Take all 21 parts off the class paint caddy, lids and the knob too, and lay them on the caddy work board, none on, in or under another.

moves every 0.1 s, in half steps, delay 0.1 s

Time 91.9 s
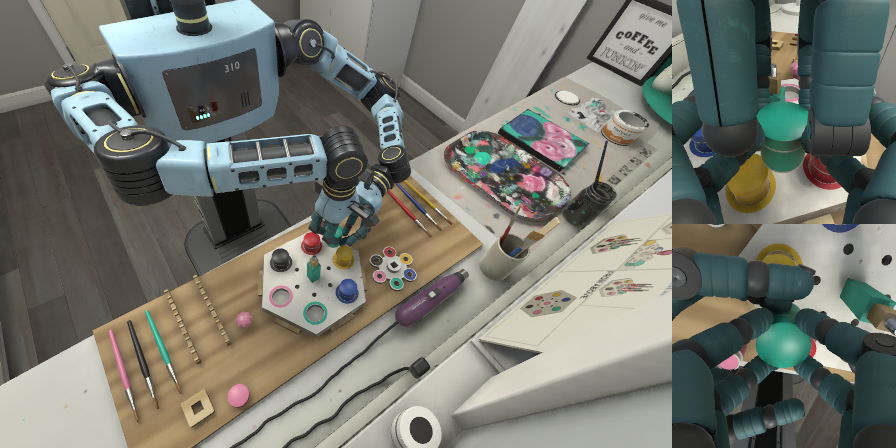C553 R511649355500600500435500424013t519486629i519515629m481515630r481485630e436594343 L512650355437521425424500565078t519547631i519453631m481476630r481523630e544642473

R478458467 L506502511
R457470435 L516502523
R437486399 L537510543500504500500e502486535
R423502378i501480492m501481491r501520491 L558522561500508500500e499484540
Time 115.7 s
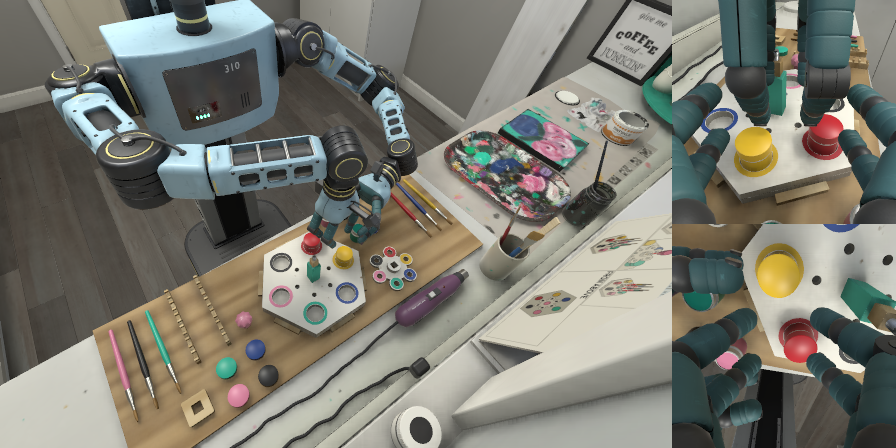C553 R512649355500600500435500424035t518474631i519526631m481525631r481474631e436596343 L519651363437521425423500564083t519550631i519451631m481450632r481550632e543640479

R466518510 L556498571498502500500e497466552
R443540520 L551500564
R435560523 L538500548
R441566520 L523498531
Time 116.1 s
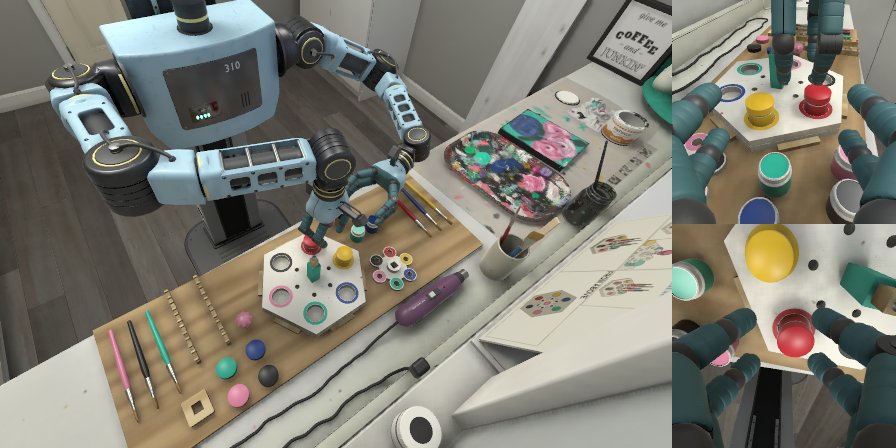C553 R506653357500600500435500424036t518474631i519526631m481526631r481474631e432597340 L529650376437521425423501564083t519550631i519451631m481450632r481550632e543634489

R463562514 L509498516
R482548507
R493528503 L500500502
hold
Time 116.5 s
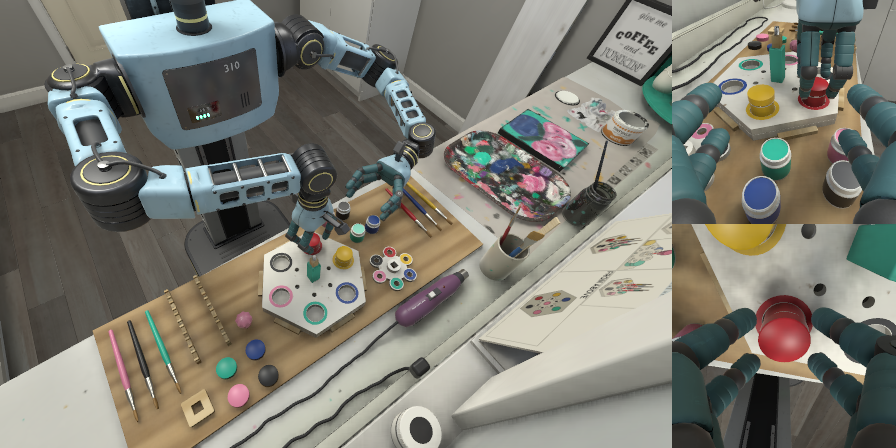C553 R500664359500600500435500424036t518474631i519526631m481526631r481474631e427602336 L531650378437521425424501565083t519550631i519451631m481450632r481550632e542632492

hold
hold
Rt500505500i500495500m500494500r500505500 L498496502t500497500i500502500m500503500r500497500
R498500502498500500500i500490500m500490500r500510500 L498494500t500493500i500511500m500511500r500489500
Rt500505500m500495500 L496496499t500498500i500502500m500502500r500497500
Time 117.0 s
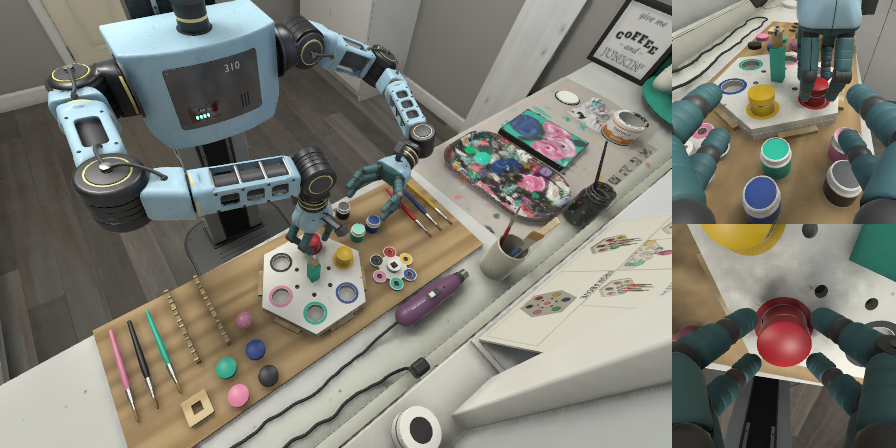C553 R500664359500600500435500424031t518477631i519524631m481523631r481476631e427602336 L531650378437521425424501565081t519548631i519452631m481452632r481549632e542632492

Rt500505500i500495500m500495500r500504500 Lt500490500i500515500m500514500r500486500
R496500499t500501500i500499500m500499500 L494498499t500502499i500497499m500497499r500503499
Rt500504498i500493497m500492497r500507497 L494498499
Rt500510496i500484494m500484494r500516494 L494500497
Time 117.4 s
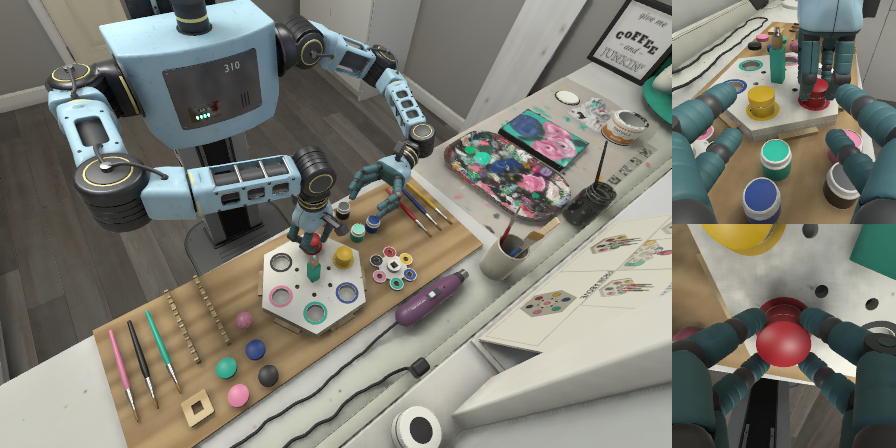C553 R500665359500600500435500424022t518481631i519518631m481518631r481482631e427602336 L531650378437521425424501565068t519544631i519459631m481458632r481542631e542632492

R498498502t500515493i500477489m500477489r500524489 Lt500502500i500496500
R498486502t500513495m500480491r500522490 L496502499
R498470500 L492500497
R502442498i500480491m500483492 L482500485
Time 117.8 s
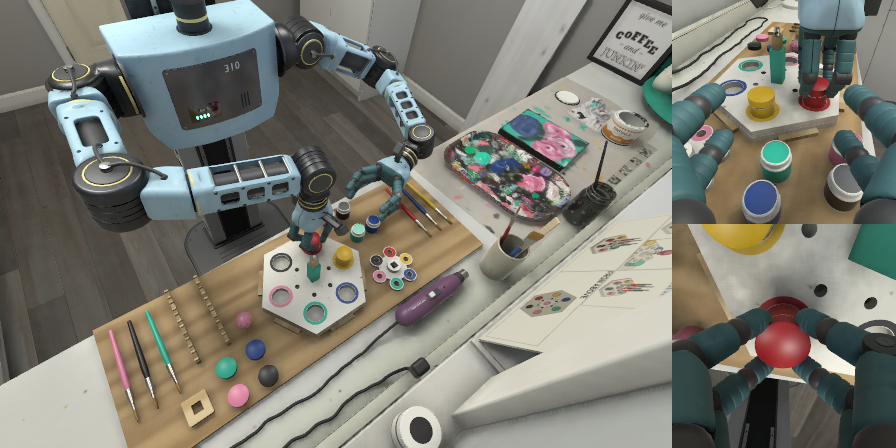C553 R500664359500600500435500424015t519484629i519515630m481513629r481485630e427602336 L531650377437521425424500565078t519547631i519453631m481454631r481547631e542633491

R513422494 L469498468
R541426485 L453498447
R566448475 L439498432
R561472479 L431498422
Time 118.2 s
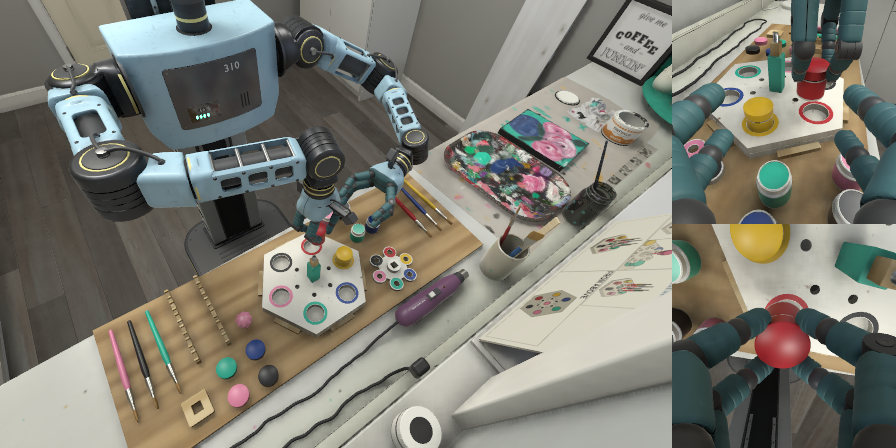C553 R504652357500600500435500424015t519484629i519515630m481513629r481485630e429597338 L525651371436521426424500565078t519547631i519453631m481454631r481547631e543636488

R539486485 L431496422
L439496436
L452496453
R500498500 L473498473
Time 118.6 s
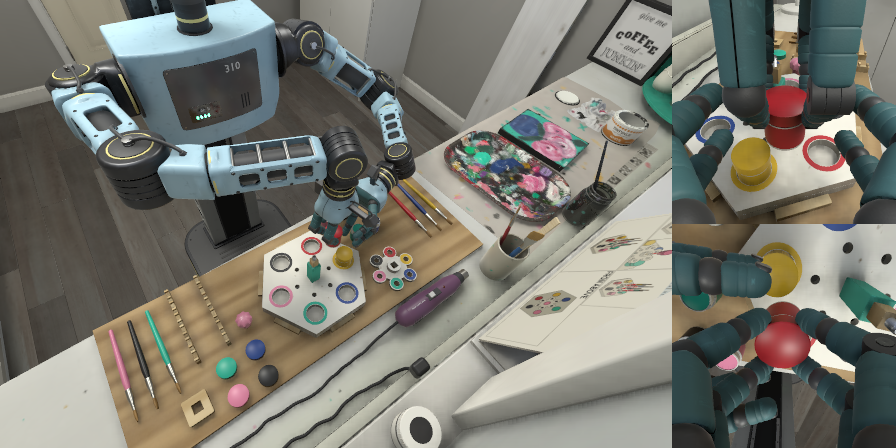C553 R511649355500600500435500424015t519484629i519515630m481513629r481485630e435596343 L514650358436521426424500565078t519547631i519453631m481453631r481547631e543642476

hold
hold
hold
hold
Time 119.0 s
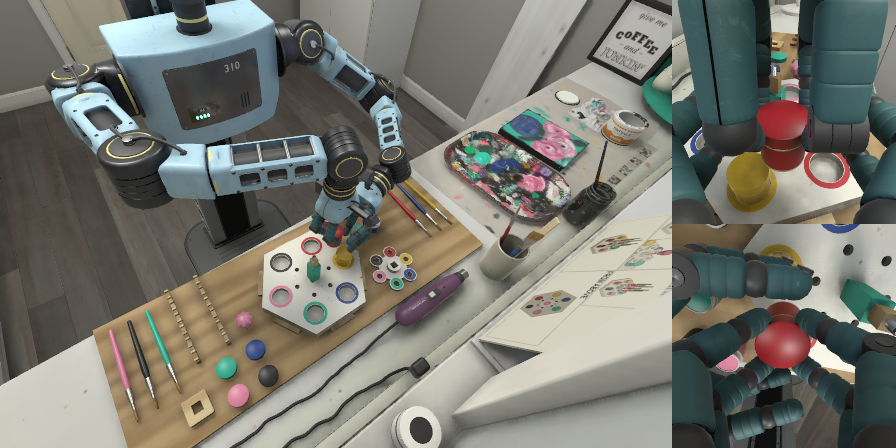C553 R512649355500600500435500424015t519484629i519515630m481513629r481485630e436596343 L512650356437521425424501565078t519547631i519453631m481453631r481547631e543644473

Lm500508500r500492500
Lm500517500r500483500
hold
Lm500518498r500482498
Lm500518497r500482497
